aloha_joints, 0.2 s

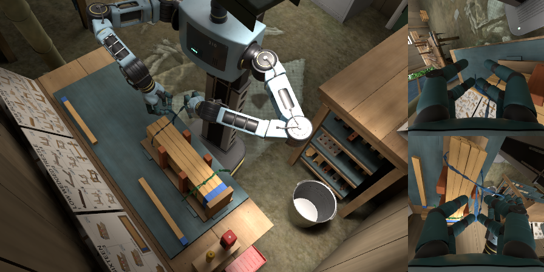R joints 98 31 -90 107 114 -76 -113, 380 10 327, -19 34 -92, -98 -15 14, 26, tips 19 -21 131, 19 21 131, -19 9 127, -19 -9 128. L joints 73 64 -85 137 -69 56 123, 265 45 266, -29 -65 -70, 36 60 -71, 26, tips 18 21 131, 19 -21 131, -19 -8 127, -19 8 128. Torso joints 831. Base. Camera 898 541 1414, -42 -27 -87, -62 79 5
[1.272, 1.118, -1.491, 2.391, -1.199, 0.975, 2.139, 0.23, 0.018, 0.021, 0.131, 0.019, -0.021, 0.131, -0.019, -0.008, 0.127, -0.019, 0.008, 0.128, 1.713, 0.543, -1.565, 1.863, 1.987, -1.320, -1.975, 0.23, 0.019, -0.021, 0.131, 0.019, 0.021, 0.131, -0.019, 0.009, 0.127, -0.019, -0.009, 0.128, 0.831, 0.000, 0.000, 0.000]

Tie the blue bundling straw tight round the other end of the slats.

[1.271, 1.112, -1.493, 2.392, -1.206, 0.970, 2.145, 0.23, 0.018, 0.021, 0.131, 0.019, -0.021, 0.131, -0.019, 0.004, 0.121, -0.019, -0.004, 0.121, 1.726, 0.405, -1.607, 1.746, 1.977, -1.315, -1.895, 0.23, 0.019, -0.021, 0.131, 0.019, 0.021, 0.131, -0.019, 0.004, 0.125, -0.019, -0.003, 0.125, 0.831, 0.000, 0.000, 0.000]
